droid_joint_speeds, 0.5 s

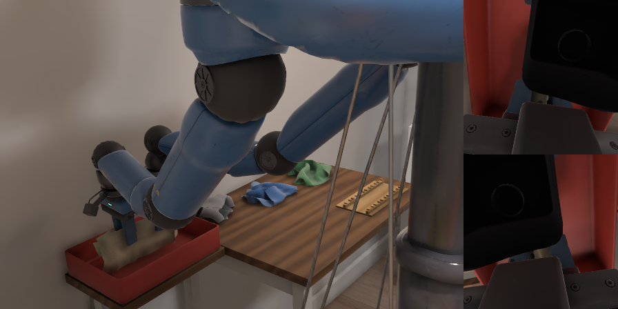R joints -15 40 56 6 -90 -76, 654 -36 85, 7 12 -99, 100 2 7, 24. L joints -13 38 59 6 -91 -75, 652 56 85, 7 -13 -99, -100 -2 -7, 25. Torso joints 664. Base. Camera -393 705 702, 67 -66 -33, -71 -70 -5

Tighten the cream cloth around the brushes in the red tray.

[0.00, 0.00, 0.01, 0.00, 0.01, 0.00, 0.77, 0.00, 0.01, -0.02, 0.00, 0.01, 0.01, 0.77, 0.000, 0.000, 0.000, 0.000]
